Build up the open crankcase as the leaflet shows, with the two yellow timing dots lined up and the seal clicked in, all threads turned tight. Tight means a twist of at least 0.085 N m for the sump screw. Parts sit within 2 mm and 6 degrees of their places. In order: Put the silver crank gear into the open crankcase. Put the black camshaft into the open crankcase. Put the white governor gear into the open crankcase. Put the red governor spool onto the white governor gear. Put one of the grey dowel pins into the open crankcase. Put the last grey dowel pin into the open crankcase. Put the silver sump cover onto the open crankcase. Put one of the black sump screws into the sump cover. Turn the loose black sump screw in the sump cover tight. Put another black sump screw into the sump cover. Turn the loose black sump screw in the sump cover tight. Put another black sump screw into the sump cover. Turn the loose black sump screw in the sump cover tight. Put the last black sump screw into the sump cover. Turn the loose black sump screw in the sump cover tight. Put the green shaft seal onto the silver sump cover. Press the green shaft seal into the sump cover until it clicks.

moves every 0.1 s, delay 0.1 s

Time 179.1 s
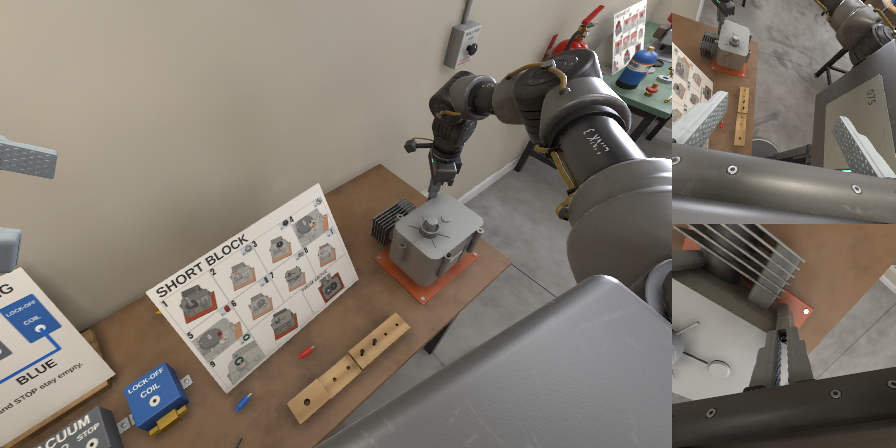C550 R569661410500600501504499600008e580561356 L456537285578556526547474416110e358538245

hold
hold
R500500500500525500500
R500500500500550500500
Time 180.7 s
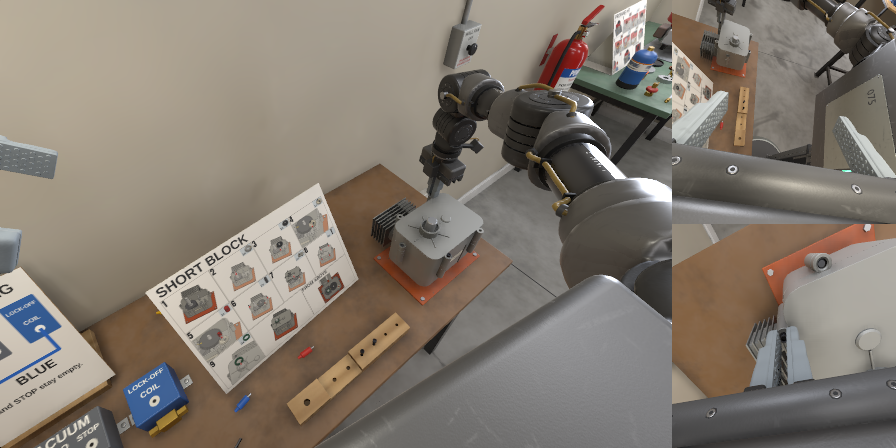C550 R569661409500600500538500408008e579572354 L456537285578557526547474416110e357538245

R499500500500560500500
R499500500500560500500
R499500500500560500500
R499500500500560501500
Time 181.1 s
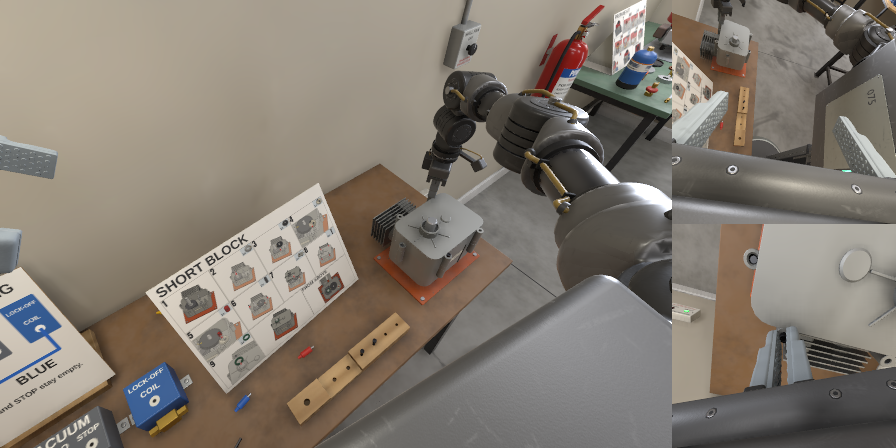C550 R569661409500600499451499413008e578574354 L456537285578557526547474416110e357538245

R499500500500560501500
R499500500500560501500
R499500501500560500500
R499500501500559500500
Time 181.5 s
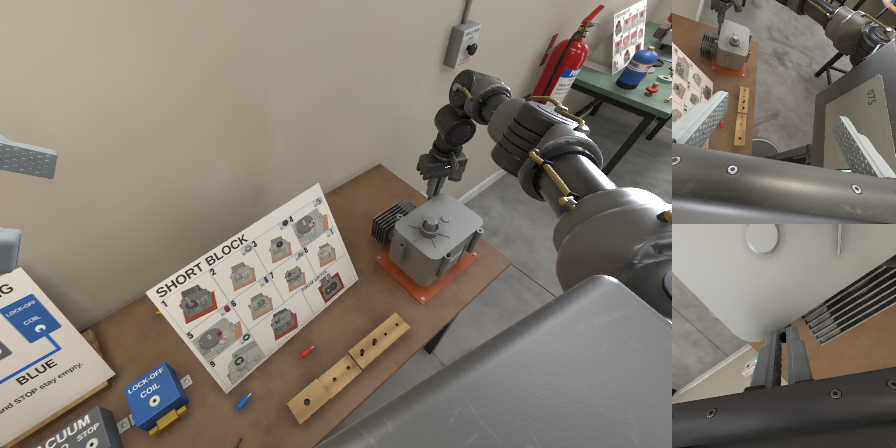C550 R569661409500600500401500484008e579577353 L456537285578557526547474416110e357538245

R500500501500559500500
R500500501500556500510
R500500501500536501500
hold
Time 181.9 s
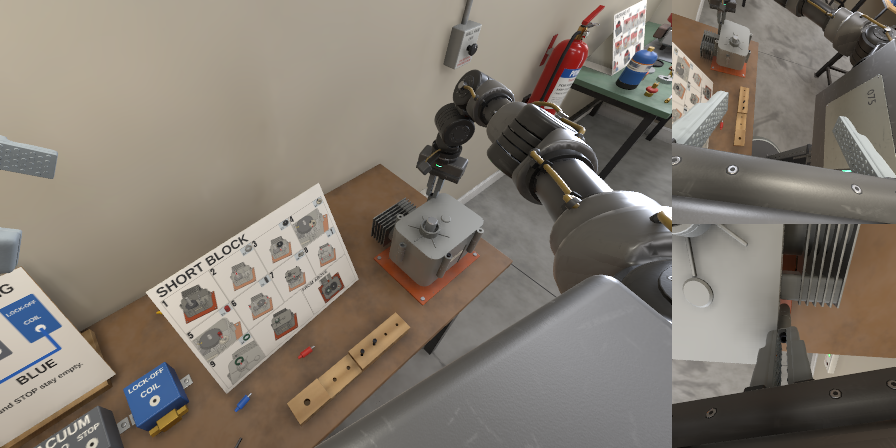C550 R569661409500600500421500562010e578578353 L456537285578556526547474416110e358538245

R500501500501502500500
R500500500501496500500
R500500500500475500500
R500500500500452500500
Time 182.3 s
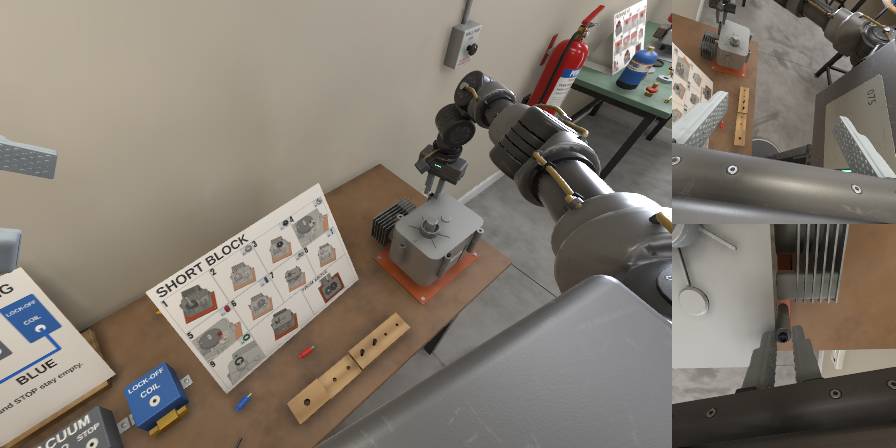C550 R569661410499600500420499560018e579579352 L456537285578557526547474416110e358538245

R500499499500442500500
R500499499500440500500
R500500500500440500500
R500500500501441500500
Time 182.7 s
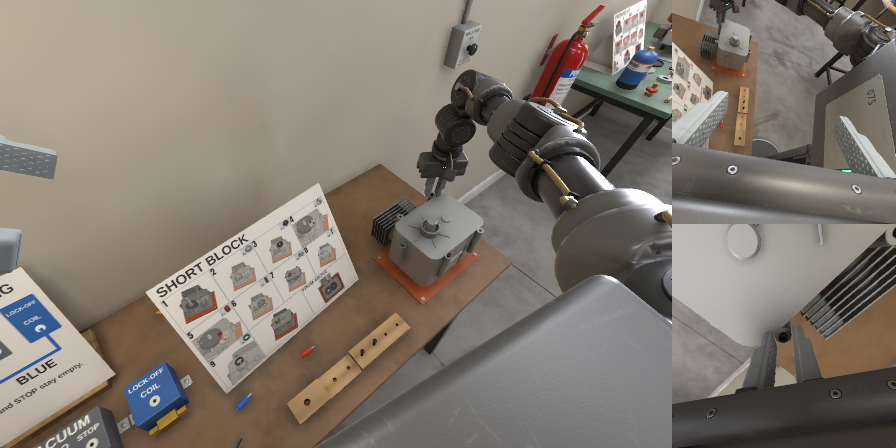C550 R569661409499600499402499478018e578577353 L456537285578556526547474416110e358538245

R500500500501441500500
R500500500500440500500
R500499500500439500500e499491502
R500499499501441500500
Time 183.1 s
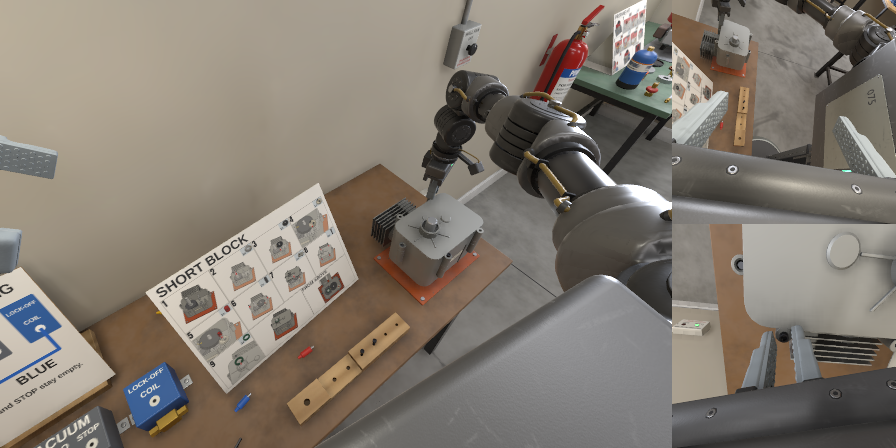C550 R568661410499600499456499410018e577576354 L456537285578557526547474416110e357538245

R500500499501440500500
R500500500500440500500
R500500501500440500500
R500500500500441500500
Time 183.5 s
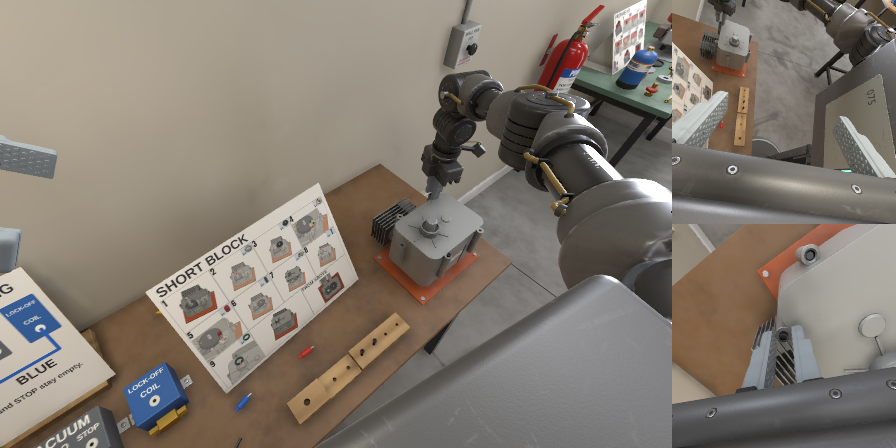C550 R568661410500600499543499410018e578572354 L456537285578557526547474416110e357538245

R500499500501440500500
R500499500501440500500
R500500500500440500500
R500500500500441500500
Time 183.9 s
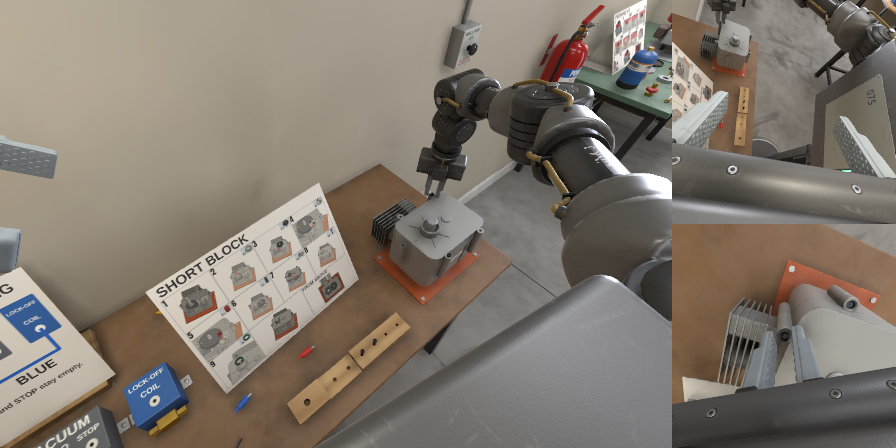C550 R569661410500600500597500478018e580570355 L456537285578556526547474416110e358538245

R500500500500440500500
R500500500501440500500
R500499500501441501500
R501499499500441501500
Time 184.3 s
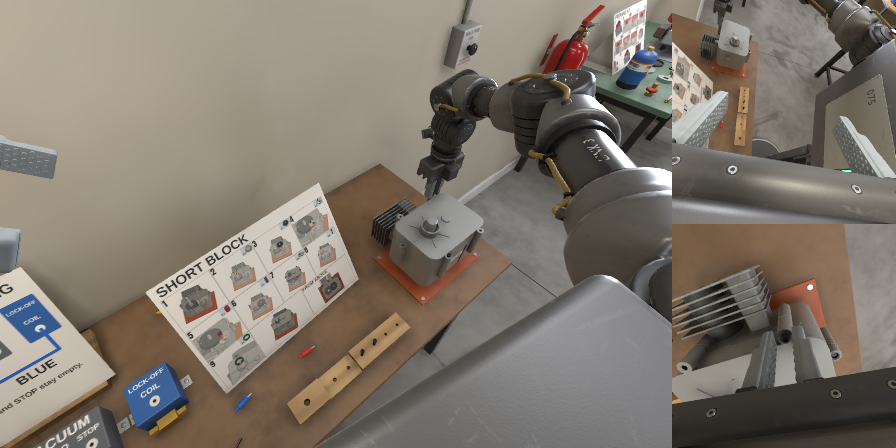C550 R569661409500600500578500562018e580566355 L456537285578556526547474416110e358538245

R500500500500440500500
R499500500500445500482
R500500500500465500500
hold
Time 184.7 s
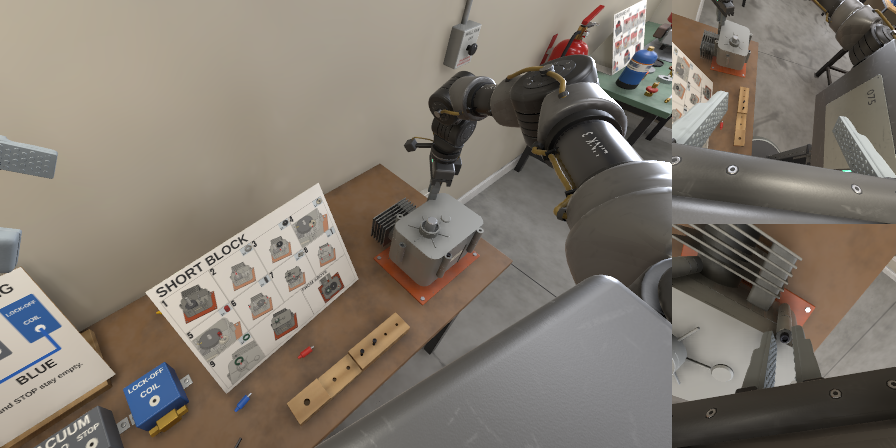C550 R569661410500600500507500600011e580562356 L456537285578557526547474416110e358538245

hold
R500500500500505500500
R500500500500525500500
R500500500500547500500
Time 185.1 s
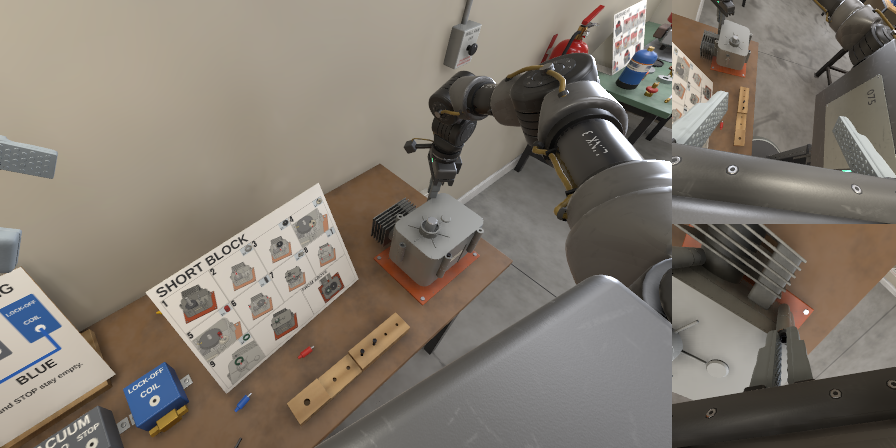C550 R569661410500600500510500600008e580562356 L456537285578557526547474416110e358538245

R500500500500558500500
R500500499500560500500
R500500499500560500500
R500500499500559500500
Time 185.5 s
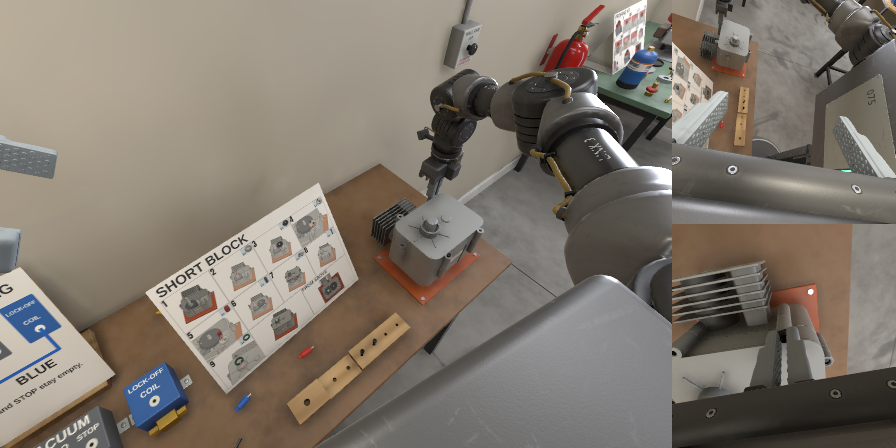C550 R569661409500600500582500558008e580566355 L456537285578557526547474416110e358538245

R500500499500560500500
R500500499499560500500
R499500499499559500500
R499500499500560500500
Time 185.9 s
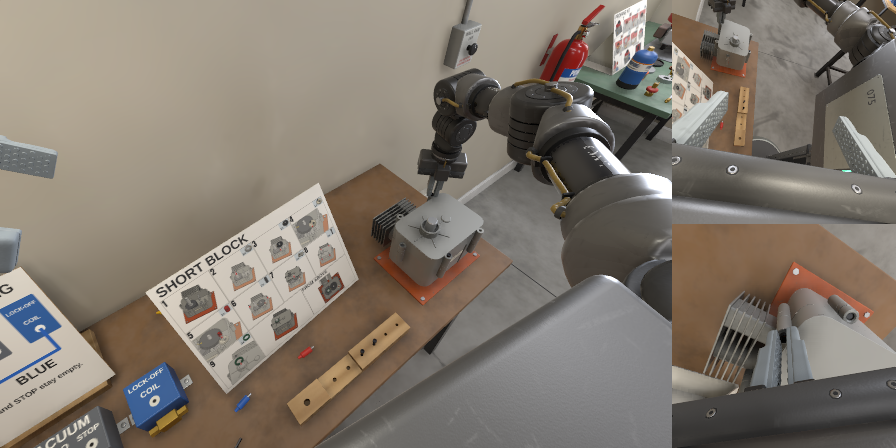C550 R569661410500600499596499472008e579569354 L456537285578557526547474416110e358538245

R499500499500560500500
R499500499500560501500
R499501499500560500500
R499501499499560500500
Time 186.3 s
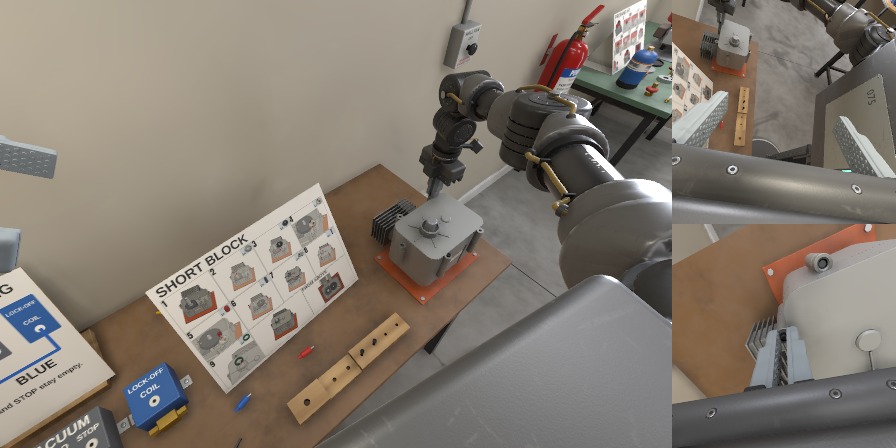C550 R569661409500600500538500407008e579573354 L456537285578557526547474416110e357538245

R499500500499559501500
R499500500500559501500
R499500500500560500500
R499500500500560500500
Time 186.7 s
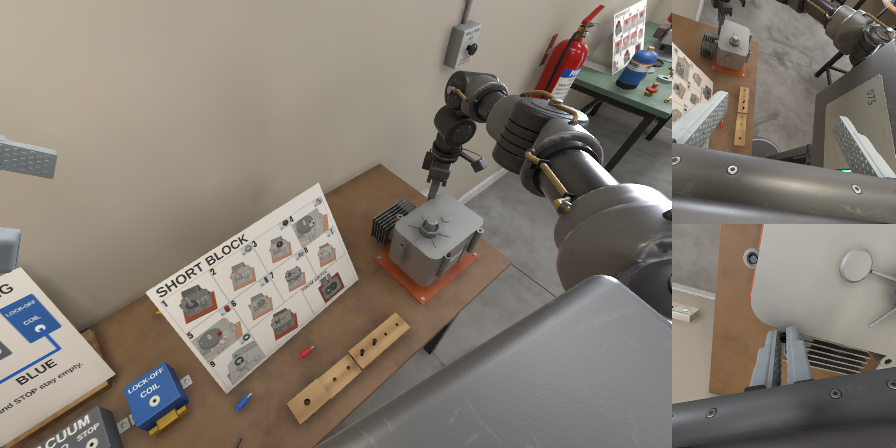C550 R569661409500600499452499412008e578575354 L456537285578557526547474416110e358538245

R499500500500560500500
R499500500500561500500
R499500500500561501500
R500500500500561501500
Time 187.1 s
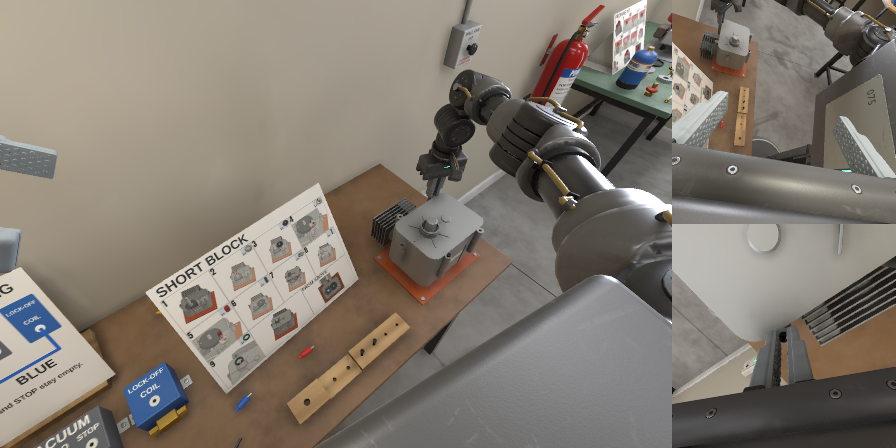C550 R569661409500600500401500483009e578577353 L456537285578557526547474416110e358538245

R500500500500560501500
R500500500500556500510
R499500500500535500509
R499501500500513500500
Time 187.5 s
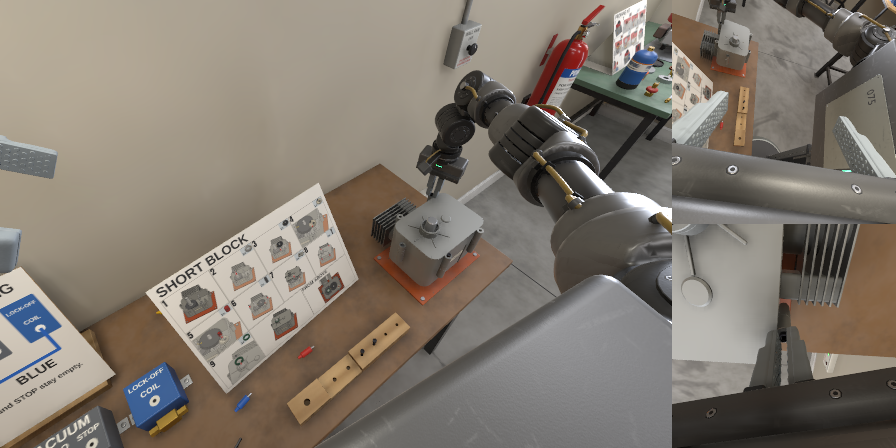C550 R569661410500600500421500561008e579579352 L456537285578557526547474416110e357538245

hold
hold
R501499500
hold
hold
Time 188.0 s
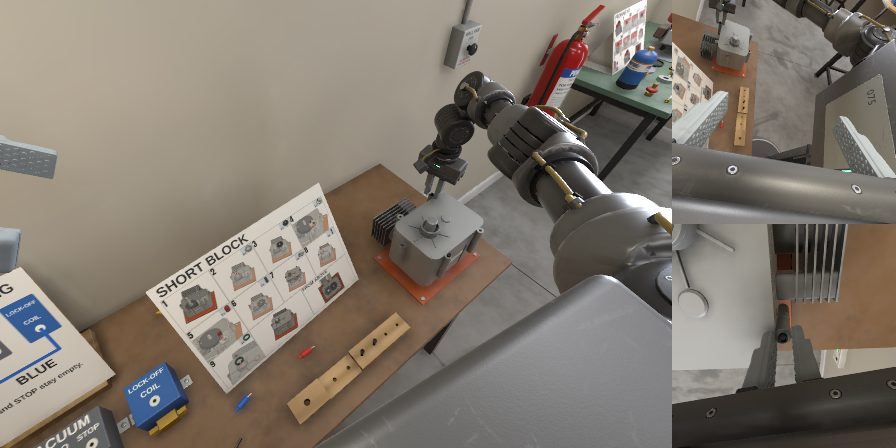C550 R569661410500600500424500565017e579579352 L456537285578557526547474416110e358538245

hold
R500500500500476500500
R500500500500452500500
R500499500500443500500
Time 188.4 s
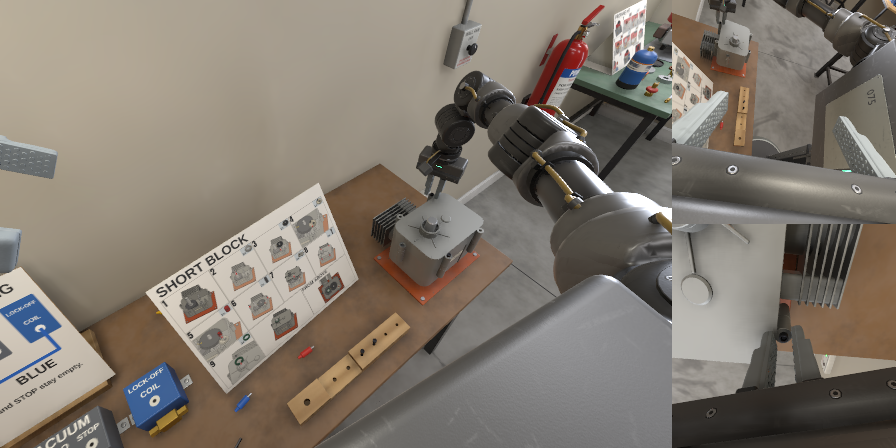C550 R569662410500600500411500545017e579579352 L456537285578557526547474416110e358538245

R499499499500442500500
R500500499500441500500e500492503
R500500500500441500500
R500499500500443500500
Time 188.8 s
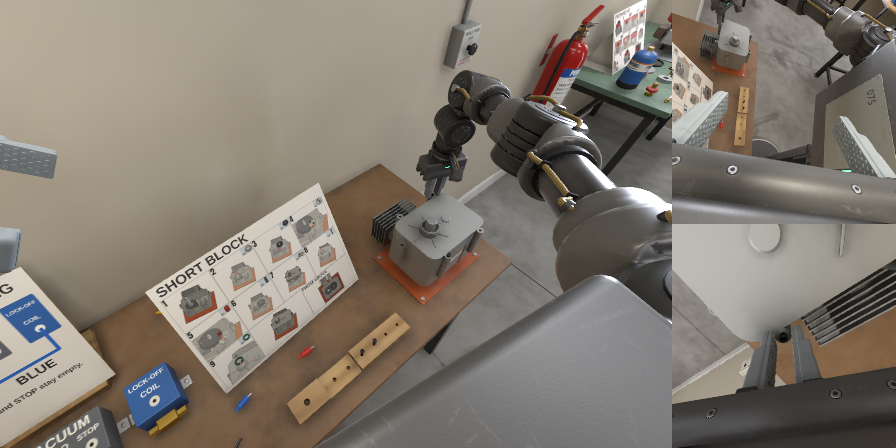C550 R569661410500600500408500460017e578577353 L456537285578557526547474416110e358538245

R500500499500450500500
R500500500500490500500
R500500501500534500483
R500500500500554500500
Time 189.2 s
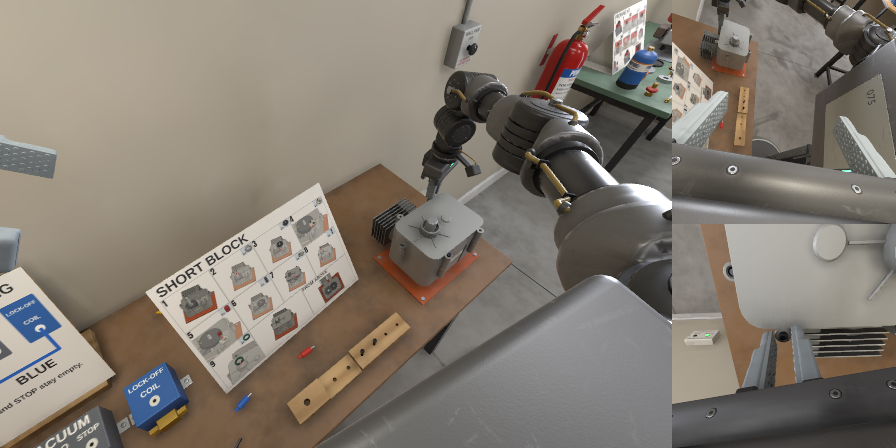C550 R569661410500600499429499429017e578575354 L456537285578556526547474416110e358538245

R500500499500558500500
R500500499500559500500
R500500499500559500500
R500500499499558500500
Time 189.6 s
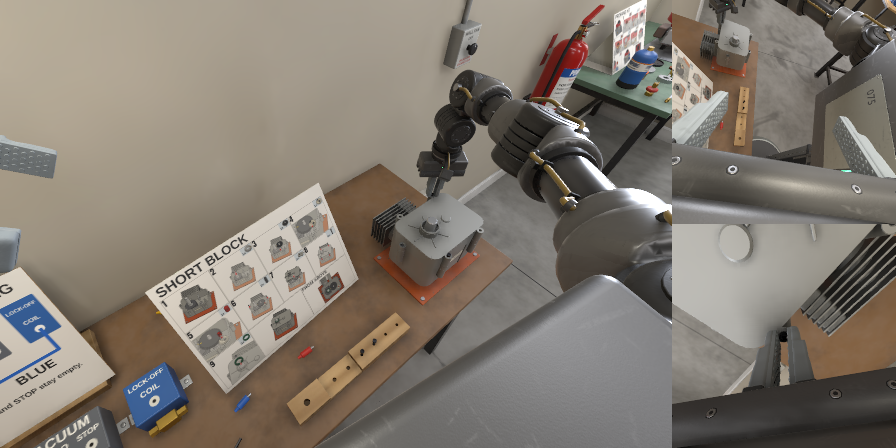C550 R569661409500600500400500508009e579577353 L456537285578557526547474416110e357538245

R500500500499554501500
R500500500500534500500
R500500500500512500500
hold
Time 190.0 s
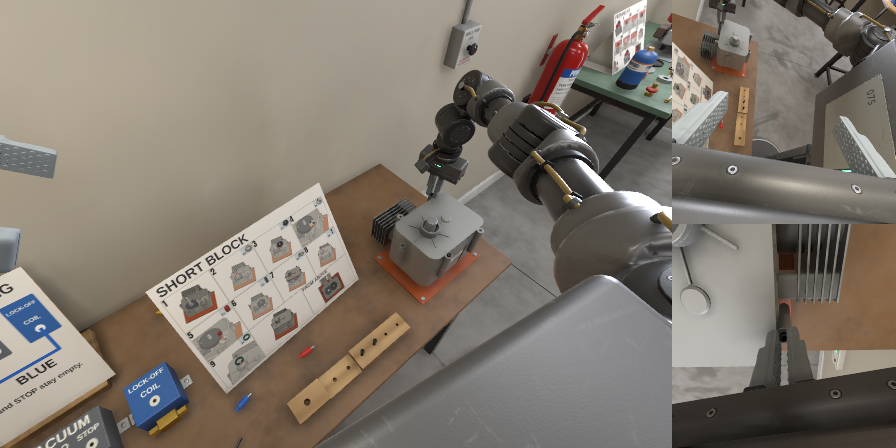C550 R569661409500600500423500564008e578578353 L456537285578556526547474416110e358538245

hold
R500500500501500500510
R500500500501500500509
hold
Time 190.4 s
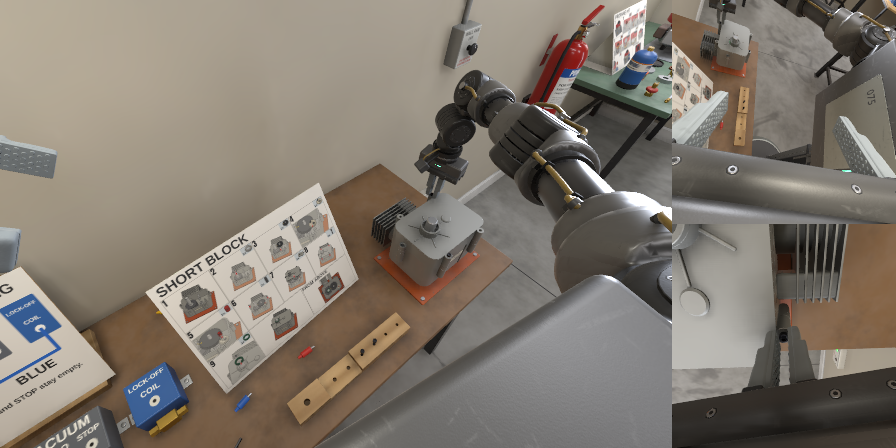C550 R569661409500600500424499565017e579579352 L456537285578556526547474416110e358538245

hold
R499500500500496500500
R499501500500476500500
R500502500500454500500
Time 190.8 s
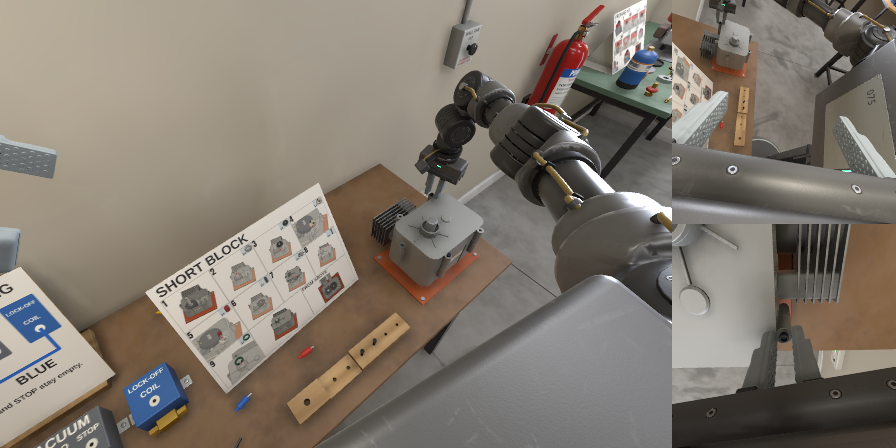C550 R569661409499600500420499559017e579579352 L456537285578557526547474416110e358538245

R500502500500444500500
R500501499500442500500
R500501500500442500500
R501501501500442500500
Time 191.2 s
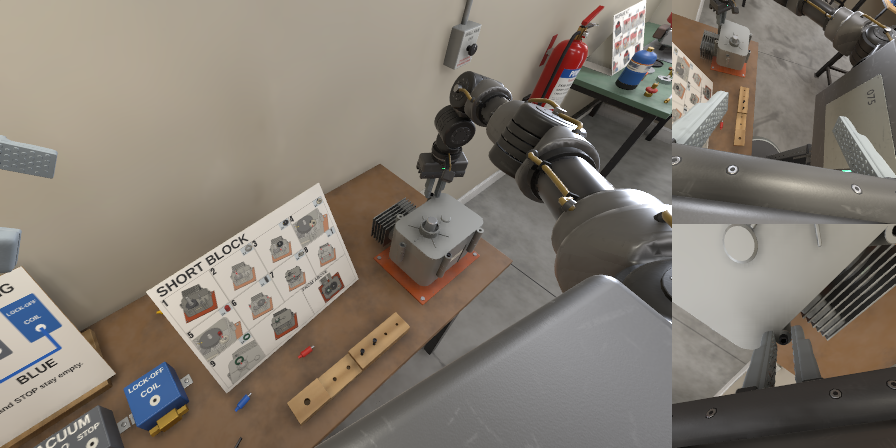C550 R569662409499600500402499481017e578578353 L456537285578556526547474416110e358538246

R500501501500442500500
R500501501500442500500
R499501501500442500500
R500501500500441500500
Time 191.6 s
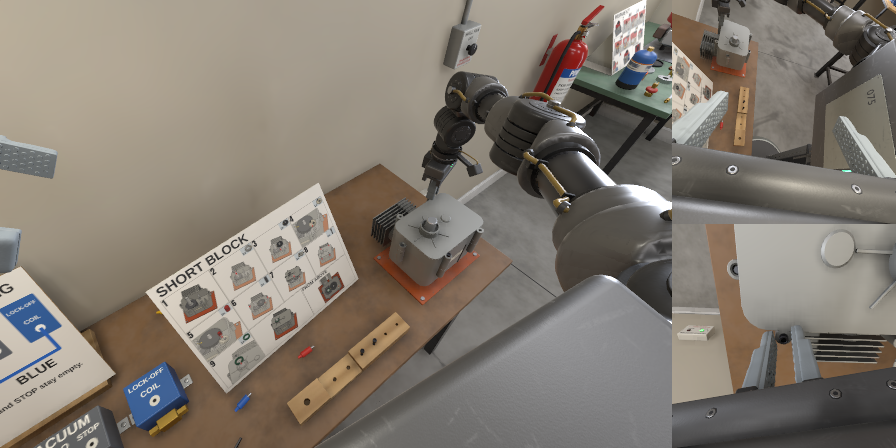C550 R569662410500600499451499413017e577576354 L456537285578556526547474416110e358538246

R500501500500442501500
R500501500500446500483
R500501500500466500500
R500501500500488500500
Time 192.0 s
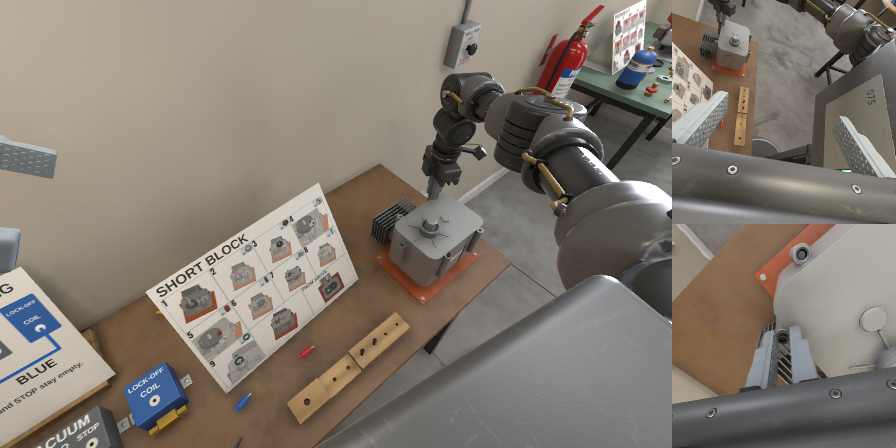C550 R569662410500600499529499404009e578574354 L456537285578557526547474416110e358538245

hold
R500501499500504500500
R500501499500525500500
R500501499500547500500
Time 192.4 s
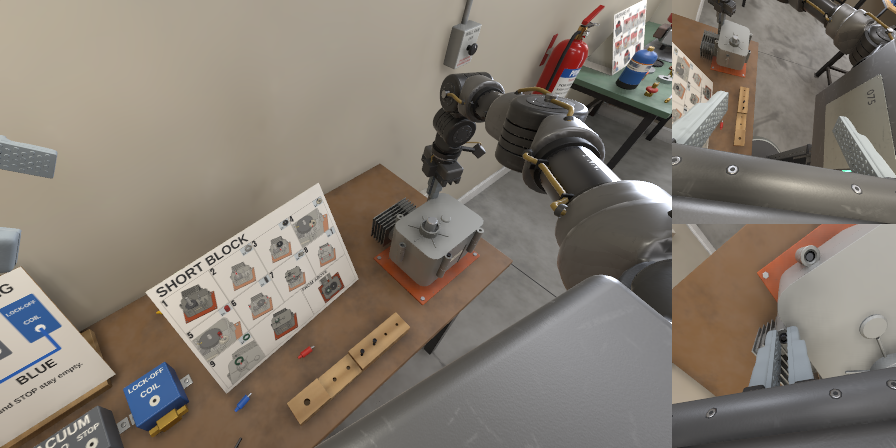C550 R569662410500600499527499404009e578574354 L456537285578557526547474416110e358538245

R500501500500557500500
R501501500499559500500
R501501499499559501500
R500501499500560500500
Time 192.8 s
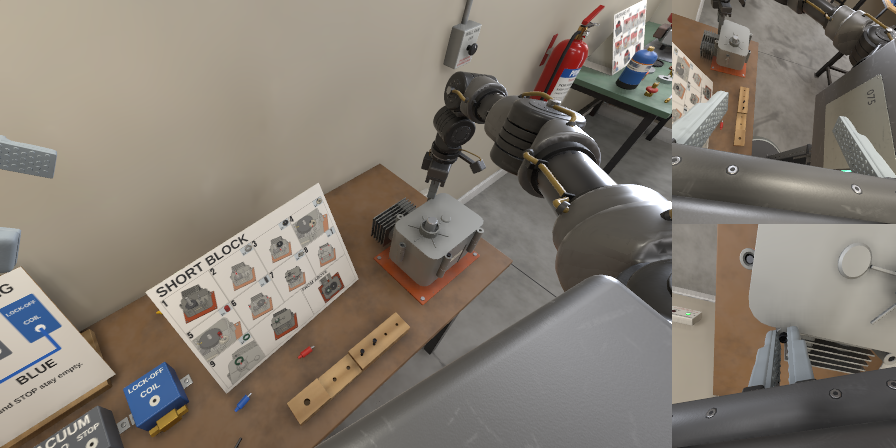C550 R569662410499600499449499414010e578575354 L456537285578556526547474416110e358538245

R500501499500560500500
R500501499499559500500
R500501499499559501500
R500501500500559500500
